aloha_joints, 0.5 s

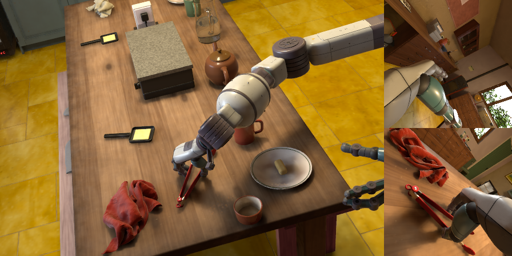R joints 121 12 -83 56 -138 93 -111, 1003 -91 23, -13 -22 -97, 85 -53 0, 41, tips 22 27 153, 30 88 154, 6 90 154. L joints 57 26 12 144 8 -80 114, 691 358 313, 92 -39 1, -39 -91 13, 119, tips 21 13 152, 30 -130 154, 6 -130 154. Torso joints 248. Camera 1119 1114 1153, -9 -78 -62, -96 23 -15
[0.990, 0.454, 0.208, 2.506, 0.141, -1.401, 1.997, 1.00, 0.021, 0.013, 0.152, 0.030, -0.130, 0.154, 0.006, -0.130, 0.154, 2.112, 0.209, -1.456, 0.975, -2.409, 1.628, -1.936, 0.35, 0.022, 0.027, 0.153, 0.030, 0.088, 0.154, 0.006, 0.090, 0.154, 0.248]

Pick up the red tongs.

[0.990, 0.454, 0.209, 2.506, 0.141, -1.401, 1.997, 1.00, 0.021, 0.013, 0.152, 0.030, -0.130, 0.154, 0.006, -0.130, 0.154, 2.150, 0.257, -1.416, 1.070, -2.366, 1.657, -1.941, 0.19, 0.022, 0.032, 0.152, 0.030, 0.084, 0.154, 0.006, 0.086, 0.154, 0.248]
